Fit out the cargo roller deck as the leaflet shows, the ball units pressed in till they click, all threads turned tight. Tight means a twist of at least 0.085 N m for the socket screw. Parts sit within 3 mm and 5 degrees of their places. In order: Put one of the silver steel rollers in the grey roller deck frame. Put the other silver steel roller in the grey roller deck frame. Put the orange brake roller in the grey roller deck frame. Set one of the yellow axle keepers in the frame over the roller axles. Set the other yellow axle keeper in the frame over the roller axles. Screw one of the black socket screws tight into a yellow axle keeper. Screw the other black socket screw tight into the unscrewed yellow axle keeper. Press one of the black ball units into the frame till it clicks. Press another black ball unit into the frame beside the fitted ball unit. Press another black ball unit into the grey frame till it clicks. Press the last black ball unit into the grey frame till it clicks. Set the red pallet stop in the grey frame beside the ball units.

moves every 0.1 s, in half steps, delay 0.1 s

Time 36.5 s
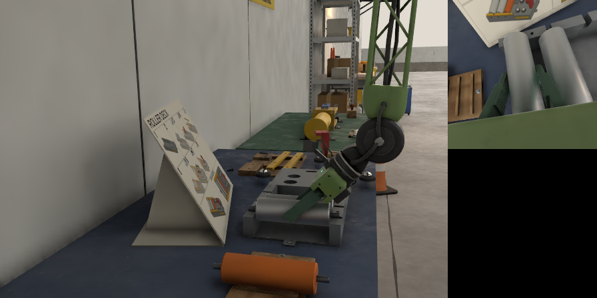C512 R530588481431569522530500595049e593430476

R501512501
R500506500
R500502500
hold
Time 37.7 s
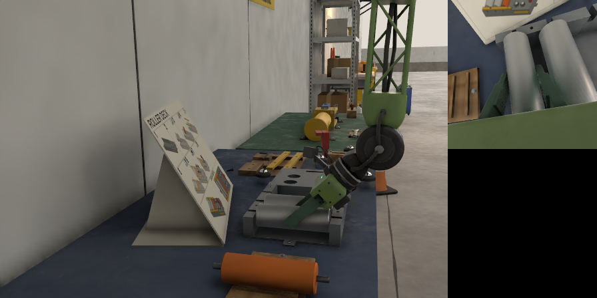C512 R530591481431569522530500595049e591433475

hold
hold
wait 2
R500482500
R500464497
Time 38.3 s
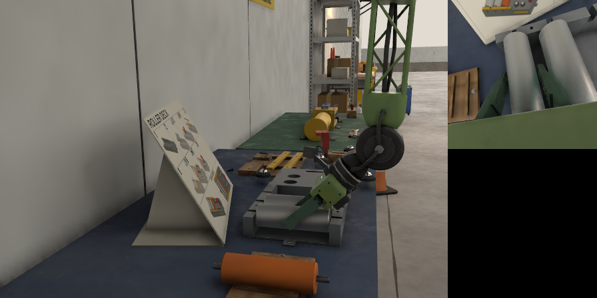C512 R530591481431569522530500595056e591433475

R498444483
R493440463503500500510
R489452437
R483476416504498502500
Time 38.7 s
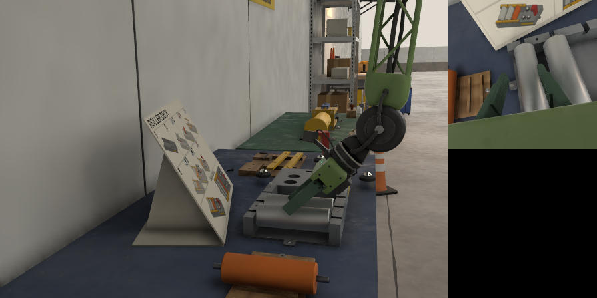C512 R529580477431569522530499595057e599424475

R479490406504498502500
R480494404
R482496406
R483500404
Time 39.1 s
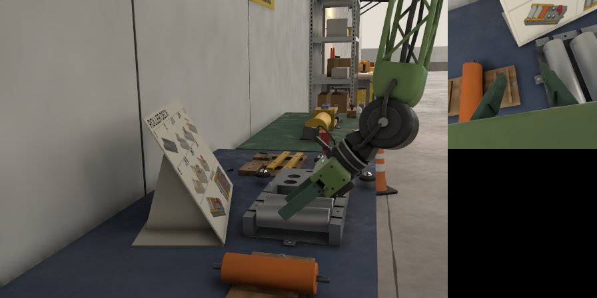C512 R525576458431568524530497595066e604425463

R483502404
R482500406497500500500
R481498409
R484498417496500498500
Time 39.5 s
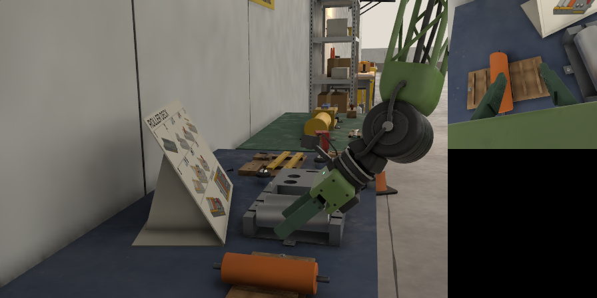C512 R520576434431569523530498595066e608431449

R489498437
R493496463497500500500
R497498481
hold
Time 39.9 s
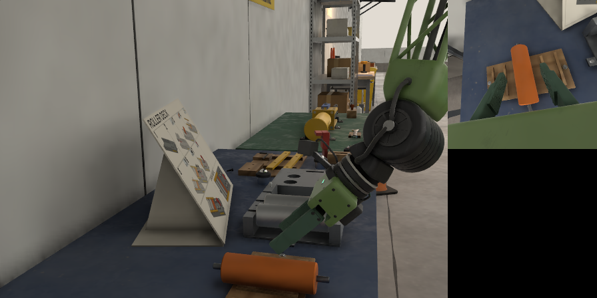C512 R518576423432569522530500595066e609433445

hold
hold
R488510505
R478524509
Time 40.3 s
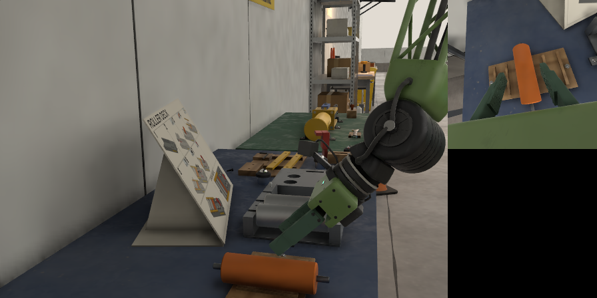C512 R518576422431569522530500595066e608434444

R474538510
R478546506
R484546504
R491542502
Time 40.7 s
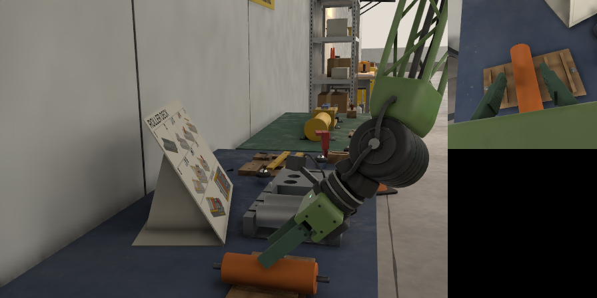C512 R513583424432570522530500595066e603439444

R496532501
R499526501
R499518501
R500510500
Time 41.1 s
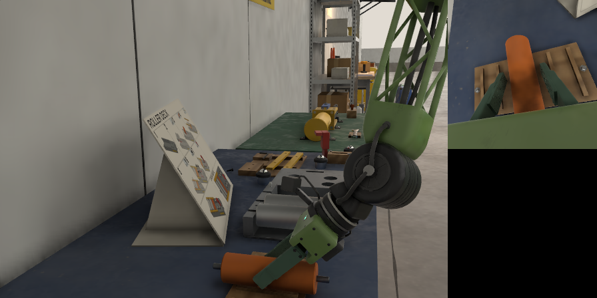C512 R512592424432570522530500595066e599446442

R500504500
hold
R500500500500500500475
R500500500
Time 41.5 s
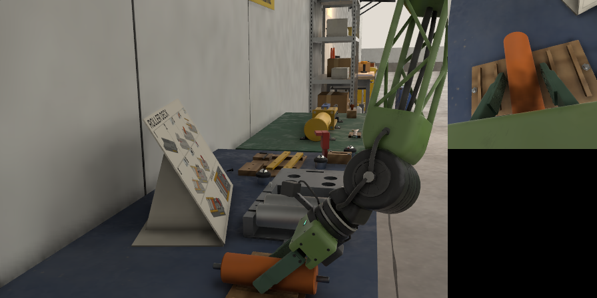C512 R512593424431569522530500595066e598446442

hold
hold
hold
hold
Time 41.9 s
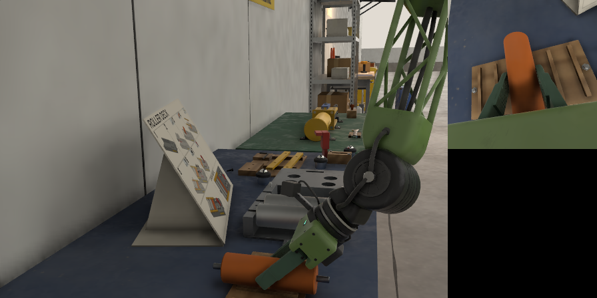C512 R512593424431569522530500595049e598446442

hold
hold
R500486500
R501470501
R505448514500500500490
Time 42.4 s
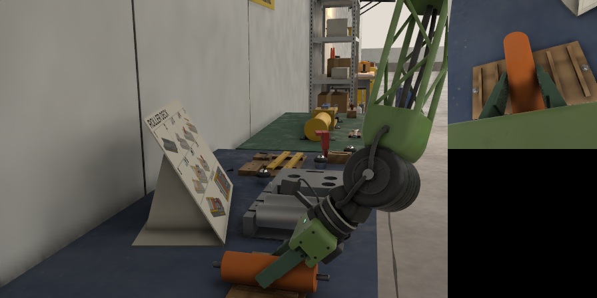C512 R512591424432570522530500595049e599445442

R510434532503500500500
R520440560506498500500
R526456585507498502500
R528470599507498502500
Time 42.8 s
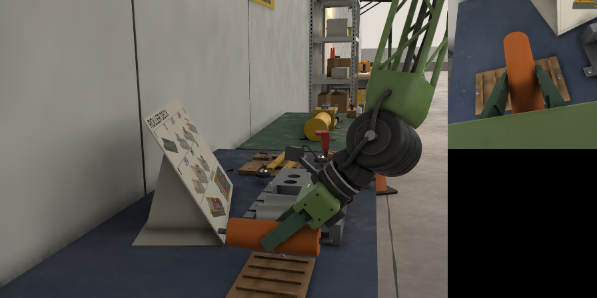C512 R515579434431569523529498596049e603435449

R531476602506498500500
R532480601506498500500
R531484602
R532490603503500500500
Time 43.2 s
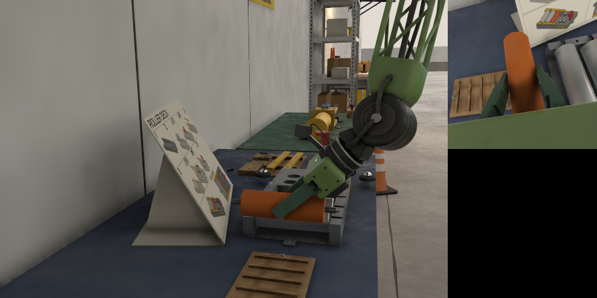C512 R522574456430567524527494596049e605425461

R532492603
R532494601
R531498602
R532500603499502499500
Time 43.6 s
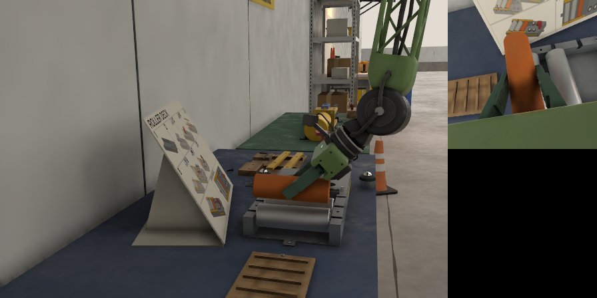C512 R529573479430567524527493596049e604420475

R532502603496502498500
R532506601494502500500
R532512598494504500500
R529520588494504500500
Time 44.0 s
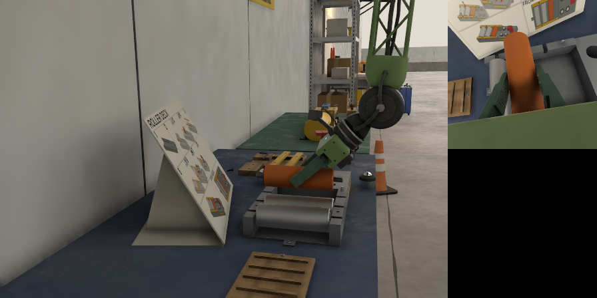C512 R537574501431569523528497596049e601417491

R522524572494504500500
R514528544
R506526519
R503516503500502500500
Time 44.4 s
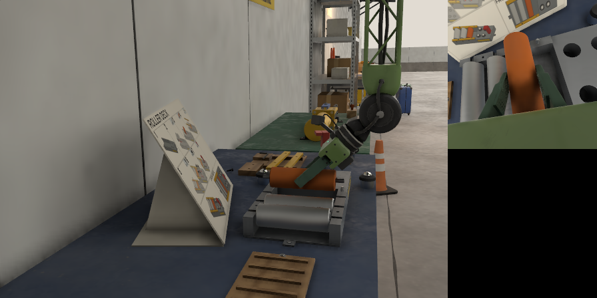C512 R541580514432570522530500595049e595420502

hold
hold
R500498500
R500500500
R500510500
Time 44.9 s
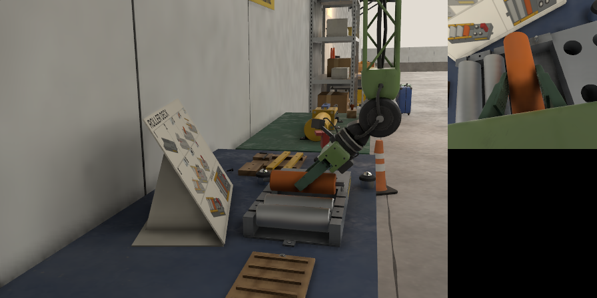C512 R541581515432570522531500595049e593422502

R500524500500498500500
R500530500
R501528499
R501524499
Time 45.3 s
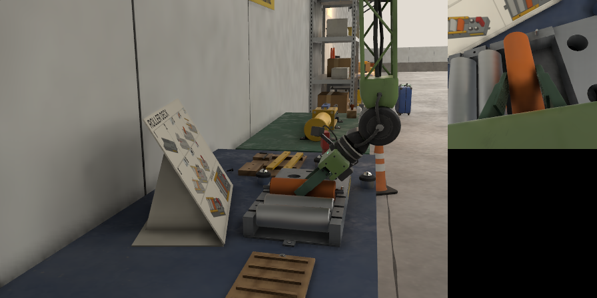C512 R541587515432570522530500595049e589426502

R500518500
R500510500
R501506501
hold
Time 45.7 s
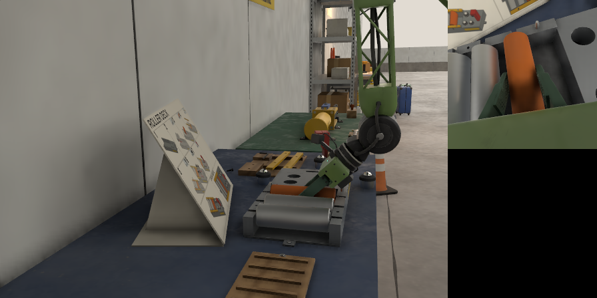C512 R541590515432570522530500595049e585430501

R501500499
hold
hold
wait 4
R500500500500500500510
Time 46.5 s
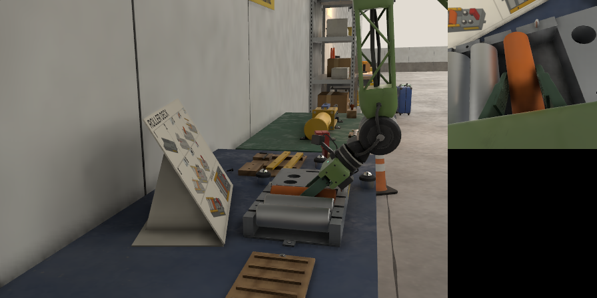C512 R541591514432570522530500595049e585431501

R499500501500500500507
hold
hold
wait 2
R500482500
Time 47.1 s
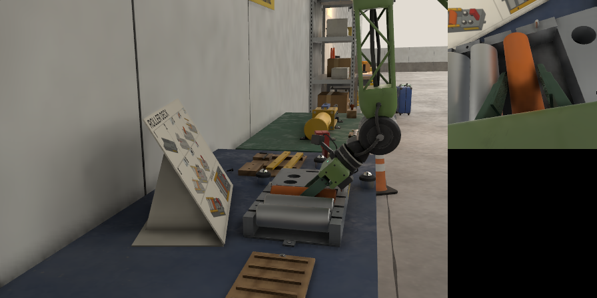C512 R541591515432570522530500595056e585431501

R499462501500502500500
R494440511504510502500
R482430525507518502475
R473442541508530503500
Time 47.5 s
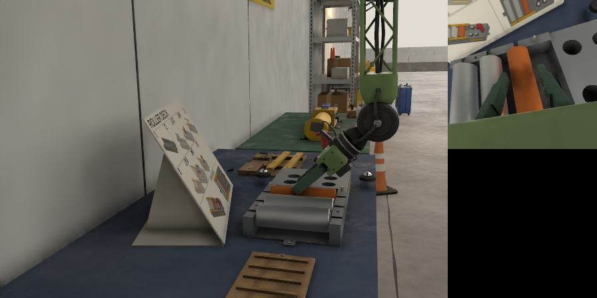C512 R540581516432569527535498594056e591424501

R464464555511542503500
R461484558510548502500
R463492558506552503500
R463498561503554503500
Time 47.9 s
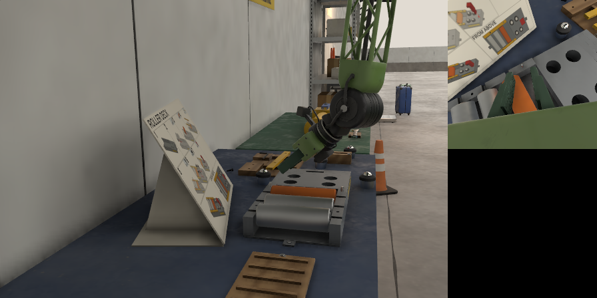C512 R532574528444565551563494578031e595420502

R462506559499556501500
R466512555493556501500
R468516548489552502500
R474520537489542502500
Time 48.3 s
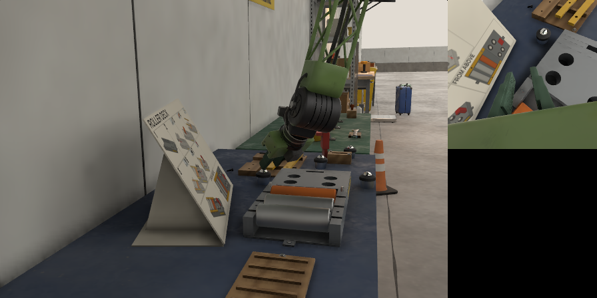C512 R524575541468567567589497546031e589425505

R483522526490530501500
R491516514493516501500
R497506506499506501500
hold
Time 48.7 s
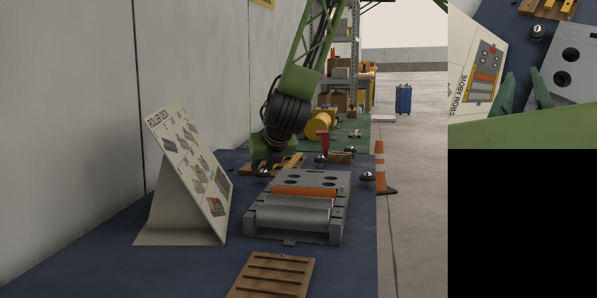C512 R521579546481571568596500527031e584430509

hold
R500500500 B501500497
B503503489
B505507477
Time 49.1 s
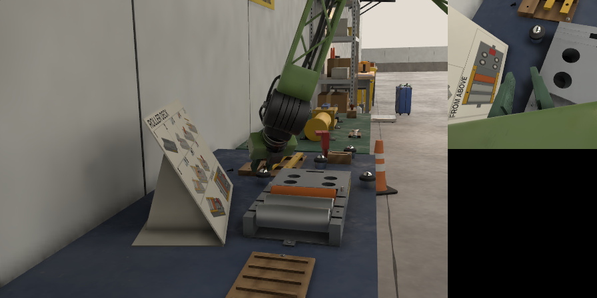C512 R521579547481571568596500527031e584430510

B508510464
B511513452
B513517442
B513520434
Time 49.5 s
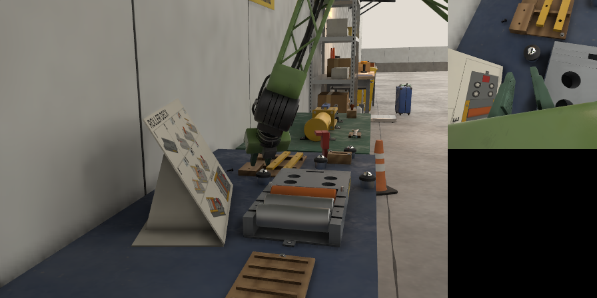C512 R522579566489571570599500515031e580431520

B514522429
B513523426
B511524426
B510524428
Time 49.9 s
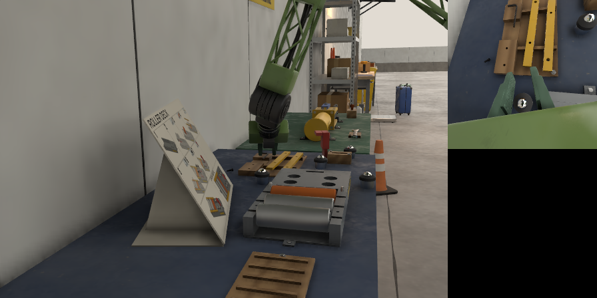C512 R535579603507571570600500490031e580430546

B508523432
B506521439
B504518448
B503515458
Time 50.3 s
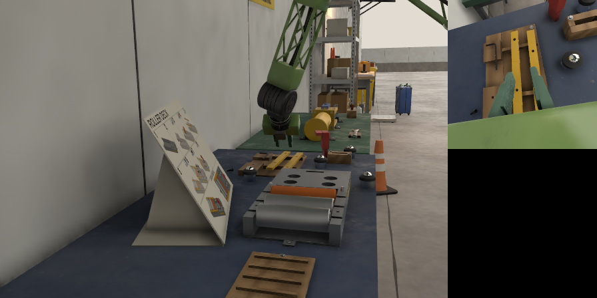C512 R550579626519571568596500473031e584430560

B502511470
B500506483
hold
hold
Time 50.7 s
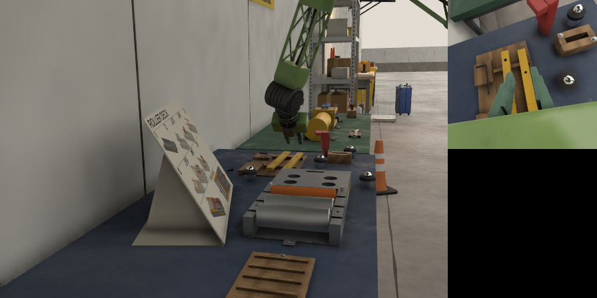C512 R559579635524571566594500466031e588430568

hold
hold
hold
R504510510
R509520519
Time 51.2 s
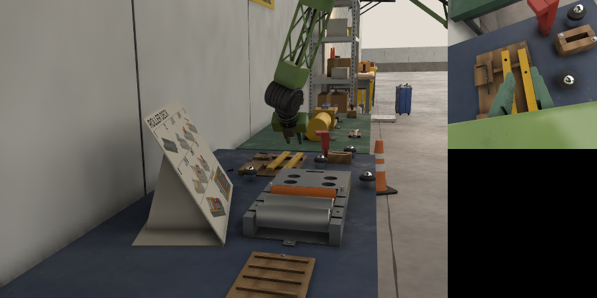C512 R559579635524571567594500466031e588430568

R512532525
R510536520
R505538514
R502536509
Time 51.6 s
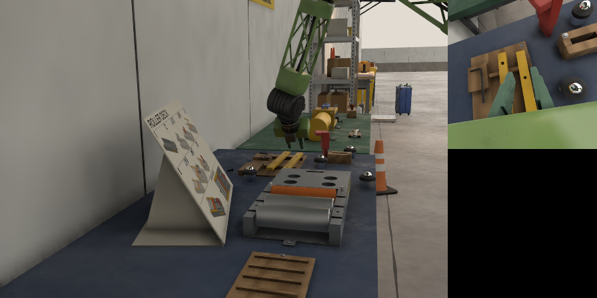C512 R561586639524571566594500466031e586437574

R501528504
R501522501
R501516501
R501510501
